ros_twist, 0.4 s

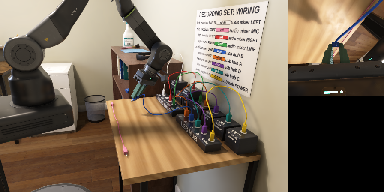R 455 -102 851, -41 28 -87, -89 -31 32, 15. Base. Camera 19 -835 1153, 52 79 -34, 84 -55 0

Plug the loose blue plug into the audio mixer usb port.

twist: {linear: {x: 0.079, y: -0.049, z: 0.051}, angular: {x: -1.15, y: -0.45, z: -0.61}}
gripper: {position: 0.000}
cmd_vel: {linear: {x: 0.000, y: 0.000}, angular: {z: 0.000}}
